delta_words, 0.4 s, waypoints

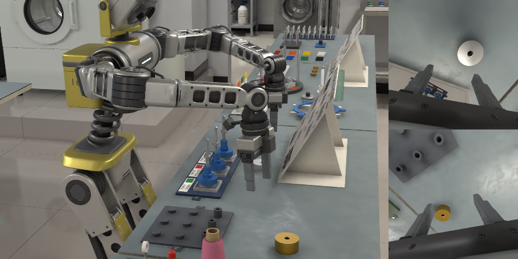R 144 614 1411, 8 100 -5, 53 0 85, 76. L 255 680 2034, 0 100 0, 7 0 100, 76. Base. Camera 1567, -1 32 95, 100 2 0

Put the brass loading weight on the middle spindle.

R right 49 down 48 near 95 tipnear 1 cw 2 tipright 2 L right 0 B500500500
